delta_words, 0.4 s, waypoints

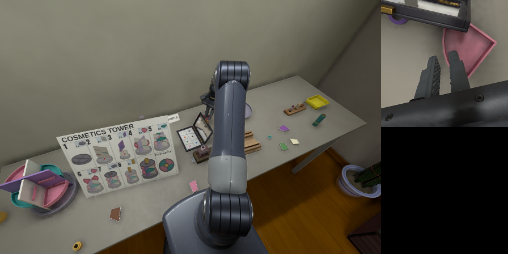R 103 700 632, -18 96 -23, -79 0 61, 15. Base. Camera 760, 0 78 62, 100 0 0

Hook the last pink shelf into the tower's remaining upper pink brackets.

R down 32 B500500500
